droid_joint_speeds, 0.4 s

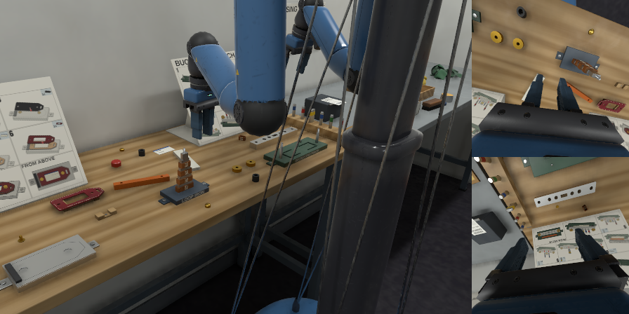R joints 17 -7 133 4 -113 -15, 396 -294 1078, 25 0 -97, 0 100 0, 94. L joints -17 -17 125 0 -109 26, 311 146 982, -1 1 -100, -16 99 1, 31. Torso joints 835. Base. Camera -496 765 1380, 67 -62 -42, -66 -75 4

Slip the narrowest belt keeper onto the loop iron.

[-0.01, 0.00, 0.00, 0.00, 0.00, 0.00, 0.00, -0.57, 0.56, -0.68, 0.02, 0.13, 0.88, 0.67, 0.000, 0.000, 0.000, 0.000]
